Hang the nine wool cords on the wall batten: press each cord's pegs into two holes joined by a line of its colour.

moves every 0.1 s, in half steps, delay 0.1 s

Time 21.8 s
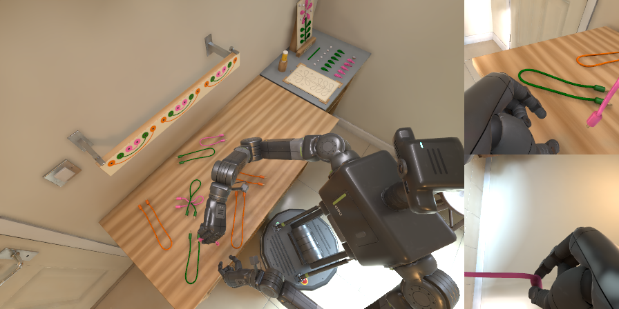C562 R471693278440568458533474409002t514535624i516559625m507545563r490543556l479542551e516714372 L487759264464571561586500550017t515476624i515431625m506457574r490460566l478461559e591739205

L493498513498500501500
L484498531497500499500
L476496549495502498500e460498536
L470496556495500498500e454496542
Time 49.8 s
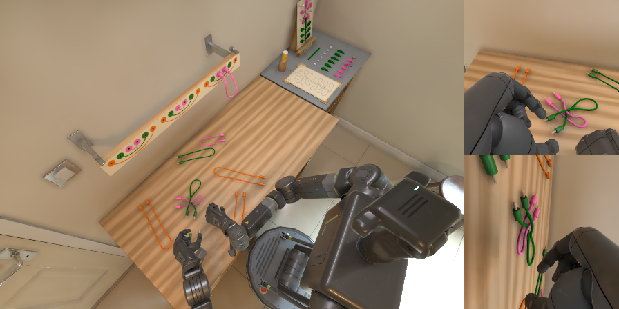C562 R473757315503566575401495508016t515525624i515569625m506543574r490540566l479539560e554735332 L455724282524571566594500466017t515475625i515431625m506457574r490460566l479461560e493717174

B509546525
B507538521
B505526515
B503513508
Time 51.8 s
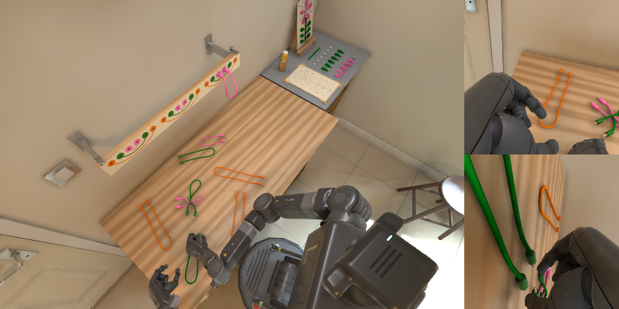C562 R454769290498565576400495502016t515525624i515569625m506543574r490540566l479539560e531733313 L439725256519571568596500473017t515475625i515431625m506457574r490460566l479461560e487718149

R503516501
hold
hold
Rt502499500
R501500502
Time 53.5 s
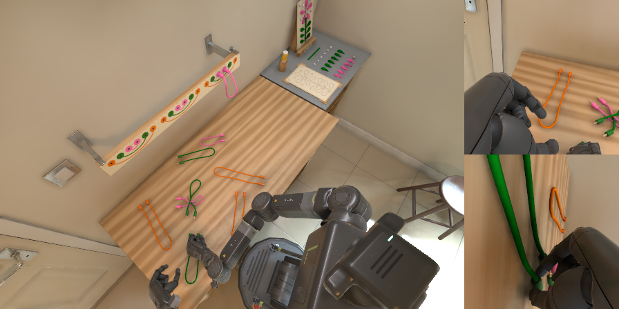C562 R453773289497565576400494501004t513534625i515563627m506543574r490540566l479539560e529731314 L439725256519571568596500473017t515475625i515431625m506457574r490460566l479461560e487717149

R498428505496498497500t502502500i501495499
R494402505491490496500t501509497i501491497m500500499r500500499l500500499
R488386508487484493500t502516494i503485494m500500497r500500497l501500497
R485382510485478492500t501520492i503482492e479456547
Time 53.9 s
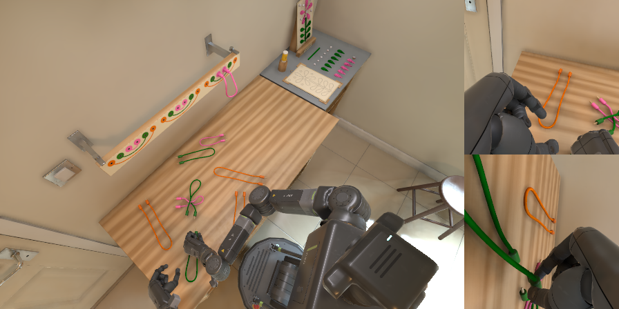C562 R453758290496568573400497497001t515535625i516559626m506543574r490540566l479539559e526727319 L439725256519571568596500473017t515475625i515431625m506457574r490460566l479461560e487717149

R483380511482474491500i503482493m500500497r500500497e479450547
R482384514482472491500t502518493m500500497r500500497l501500497e482450543
R482384514482470491500t502517494m500500497e484450538 L502502504
R486386512485468492500m500500497r500500497e484450535 L505512509
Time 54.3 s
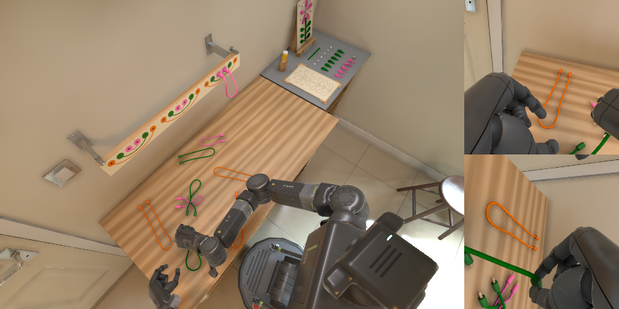C562 R448735292488577563402501479000t514536624i516559626m507544570r490540562l479539556e522718328 L439725256519571568596500473017t515475625i515431625m506457574r490460566l479461560e487717149

R488382511487466496500m500500497r500500497l500500498e486448534 L506522515
R488384511488466502500e490448532 L506530520
R489384510489466506500m500500497r500501497l500501498 L506536520500498500500
R492384511489464510500 L507538521
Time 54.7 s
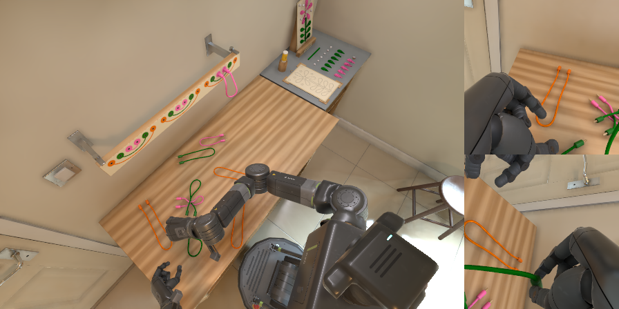C562 R445712293476583551410500457000t514536624i516559626m507544567r491540559l479539553e520707335 L440730259519571568596500473017t515475625i515431625m506457574r490460566l479461560e487720151

R494386510491464514500m500500497l500501499 L507538521
R496384509491466518500m500501498r499501499l500501499 L508536523
R498392510490468521500 L507538521
R498404510490470523500 L507538521
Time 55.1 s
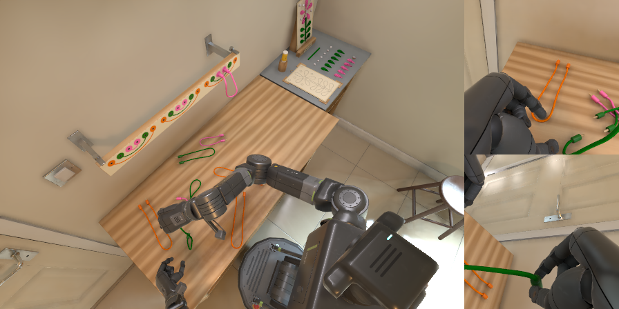C562 R442690295457582537424489436001t514536624i516559626m507545563r490541557l479541552e519698341 L441738263519570568596500474017t515475625i515431625m506457574r490460566l479461560e489725155

R500424509489470526500r500501499l500501499 L507536521
R504444507487472527500 L507536521
R506460508487472527500 L507536521
R507470505485472528500 L507538521
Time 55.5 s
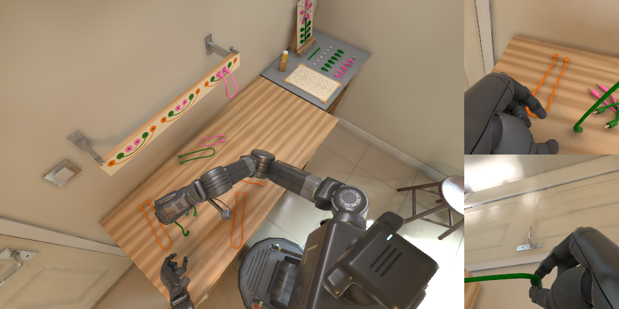C562 R441675295437575520442471424001t514536624i516559626m507545563r490542556l478542551e522697346 L441746268519570568596500474017t515475625i515431625m506457574r490460566l479461560e491729159

R507474505487476527500 L508536523
R506478503487480523500 L505536522
R505476504492486515500 L506534520
R503470501 L505530518
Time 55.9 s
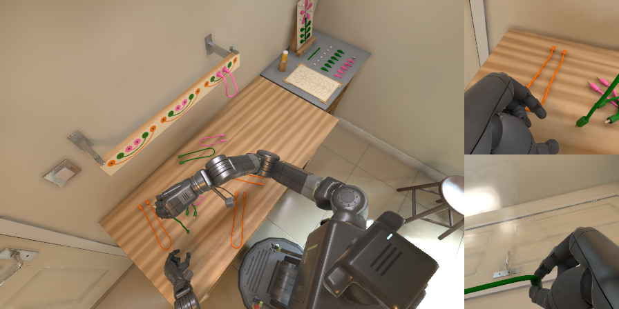C562 R442670296423564502460456420001t514536624i516559626m507545563r490542556l478542551e528703349 L442754272519571568596500474017t515475625i515431625m506457574r490460566l479461560e493733163

R502464499499498503500 L505524513
R504460498 L505516509
R503468501 L505508504
R503480501 L504502503
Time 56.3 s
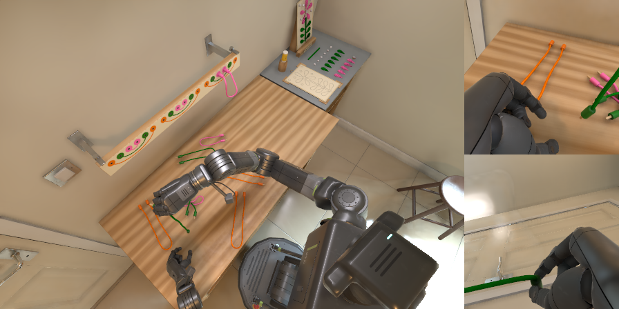C562 R441663295422563500463454419001t514536624i516559626m507545563r490542556l478542551e526700349 L442759275519570568596500474017t515475625i515431625m506457574r490460566l479461560e495736166

hold
hold
hold
hold
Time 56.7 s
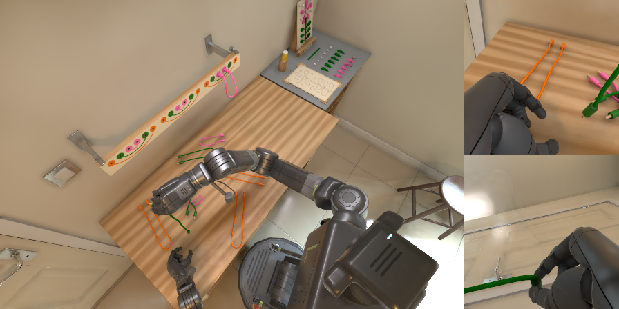C562 R441662296422563500463454419001t514536624i516559626m507545563r490542556l478542551e526699349 L442759275519571568597500474017t515475625i515431625m506457574r490460566l479461560e495736166

R504498500
L502496499
R504498500
hold
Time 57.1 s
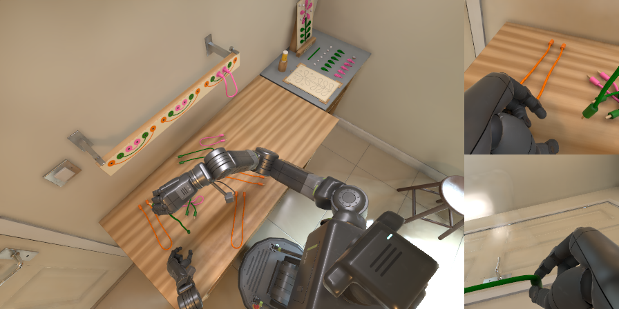C562 R441662296422563500463454419001t514536624i516559626m507545563r490542556l478542551e526699349 L442759275519571568597500474017t515475625i515431625m506457574r490460566l479461560e495736166

R504498498 L502498499
hold
hold
hold
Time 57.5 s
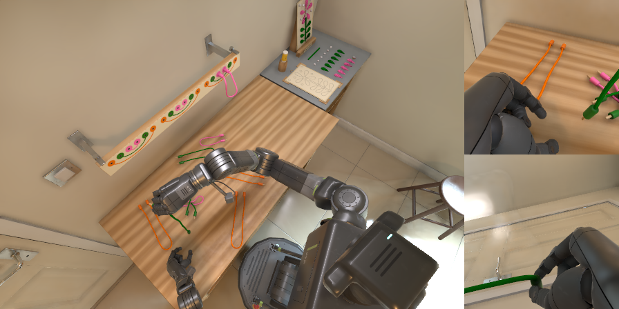C562 R441662295422563500463454419001t514536624i516559626m507545563r490542556l478542551e526699349 L442759274519571568597500474017t515475625i515431625m506457574r490460566l479461560e495736166

hold
hold
hold
L502498504498498501500
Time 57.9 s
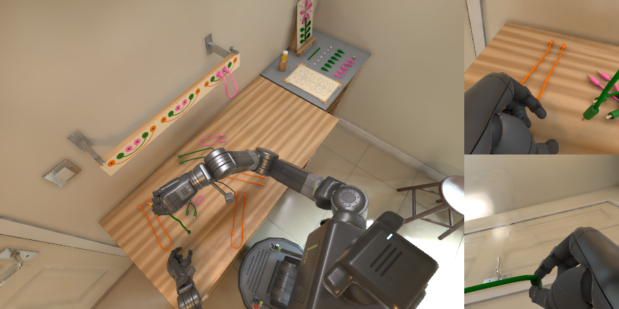C562 R442662295422563500463454419001t514536624i516559626m507545563r490542556l478542551e526699349 L442759274519571568597500474017t515475625i515431625m506457574r490460566l479461560e495736166

L504496516496498505500
L509494534495500507500
L512494554491500509500
L514496565489500510500
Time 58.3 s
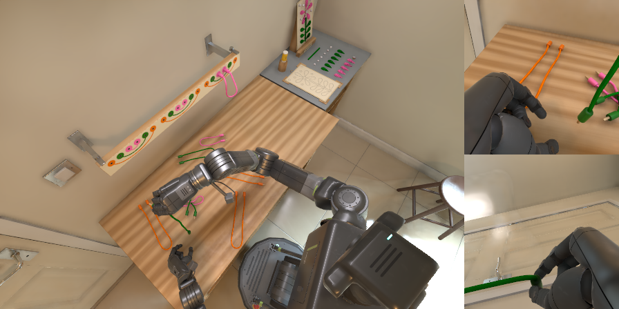C562 R442662295422563500463454419001t514536624i516559626m507545563r490542556l478542551e526699349 L443759279516573566597502474017t515475625i515431625m506457574r490460566l479461560e495738170

L513494563489500510500
L512494554490500512500e493510556
L510494540491498509500
L509496527493498508500
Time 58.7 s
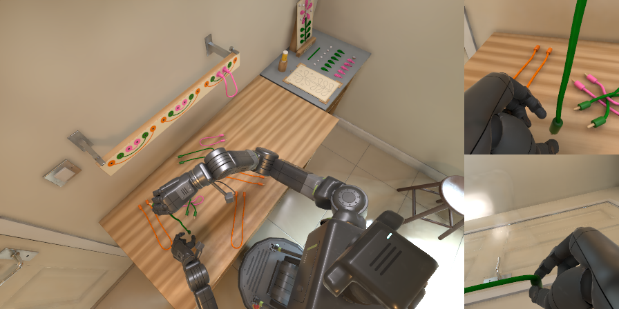C562 R442662296422563500463454419001t514536624i516559626m507545563r490542556l478542551e526699349 L445758291511579561596507474017t515475625i515431625m506457574r490460566l479461560e494741182

L505496513
hold
hold
hold
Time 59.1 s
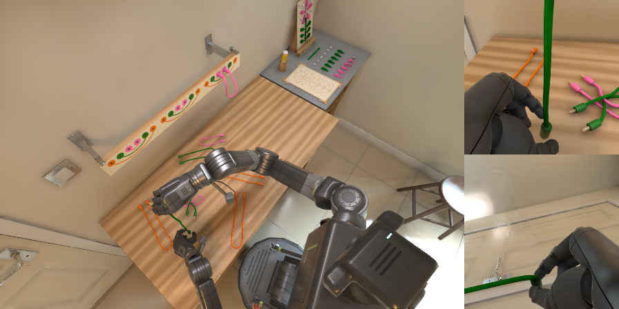C562 R442662295422563500463454419001t514536624i516559626m507545563r490542556l478542551e525699349 L445758293508580559596509475017t515475625i515431625m506457574r490460566l479461560e493742187

hold
hold
hold
hold
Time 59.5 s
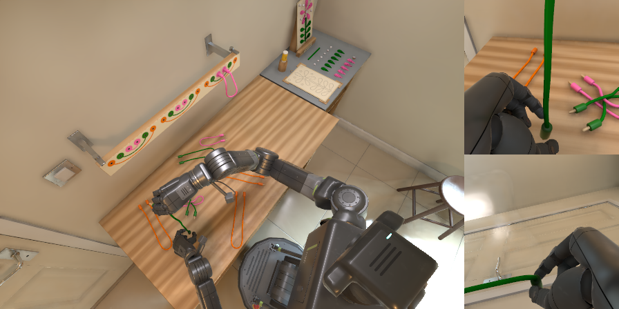C562 R442662295422563500463454419001t514536624i516559626m507545563r490542556l478542551e525699349 L445758293508580559596509475017t515475625i515431625m506457574r490460566l479461560e493742187

hold
hold
L503500496501500497500t500494500i499504500
L504500495502500495500
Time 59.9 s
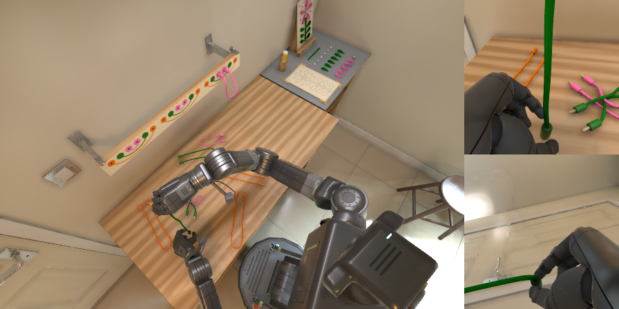C562 R442662295422563500463454419001t514536624i516559626m507545563r490542556l478542551e525699349 L445758293509580559596508475017t515475625i515431625m506457574r490460566l479461560e493742187

L503500496t500494500i500505500
Lt500495500i500505500
L502500499502500499500t500495500i501505500
L502498499t500495500i501505500
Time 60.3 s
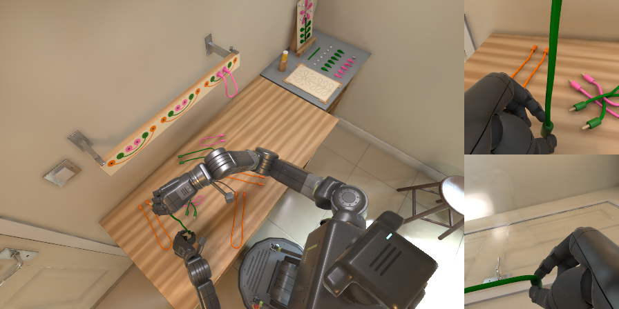C562 R442662295422563500463454419001t514536624i516559626m507545563r490542556l478542551e525699349 L445758293510580560597506475006t515468625i515437625m506457574r490460566l479461560e493741186

Lt500495500i501505500
Lt500499500i500502500
Lt501494498i501506498l500500499
Lt501489496i501511496m500500497r500500497l500500497
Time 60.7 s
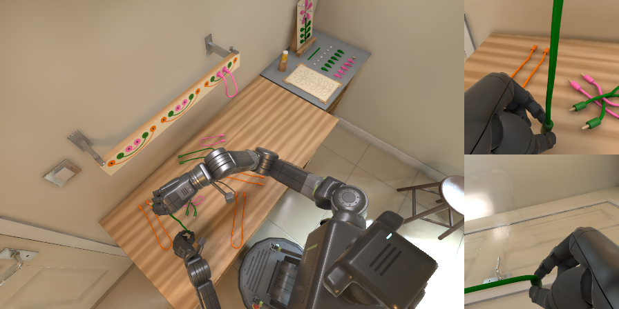C562 R442662295422563500463454419001t514536624i516559626m507545563r490542556l478542551e525699349 L445758292511579560597506475003t515466625i516439626m506457574r490460566l479461560e494742186

Lt501485495i502514495l501500497
Lt501486495m500500497
Lt501485495i502514495m500500497r500500497l501499498
Lm500500497l500500498
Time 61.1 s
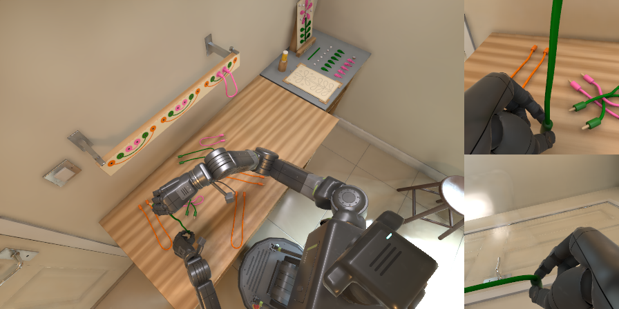C562 R442662295422563500463454419001t514536624i516559626m507545563r490542556l478542551e525699349 L445758292511579560597506475000t515464624i516441625m507457571r491460563l479461557e494742186

Lm500500497r500500497l500500498 B499496498
Lm500500497r500500497l500500498 B497486493
B494472485
Lm500500497r499499497l500499498 B491459479
